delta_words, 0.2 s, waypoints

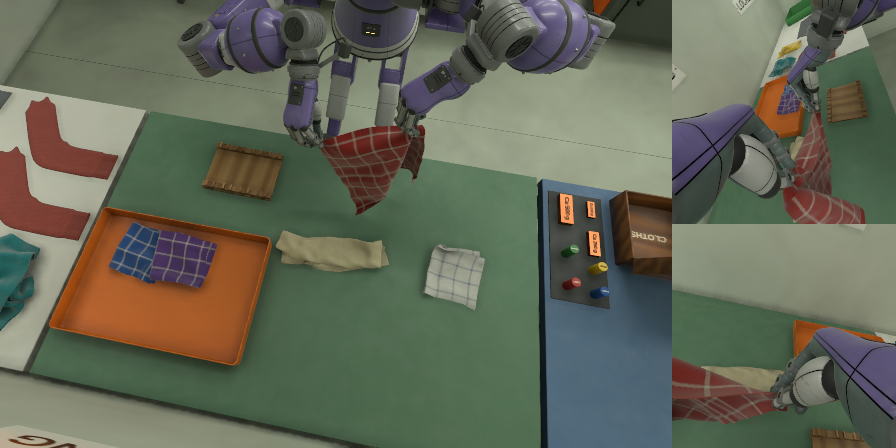R -27 705 488, 30 95 -12, -44 3 -90, 0, tips 15 43 126, 23 53 126, 3 50 127, -12 47 122. L 161 604 466, 0 100 0, 95 0 32, 0, tips 15 -42 123, 21 -55 125, 4 -53 124, -13 -49 122. Base. Camera 971, 2 93 38, 100 -2 0

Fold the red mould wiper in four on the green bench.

R left 7 up 18 away 12 tipaway 3 ccw 4 tipleft 6 open 1t502519494i497486495m501493497r500500500 L right 3 down 6 away 8 cw 5t501493498i499507497m500500499r500500500 B500500500
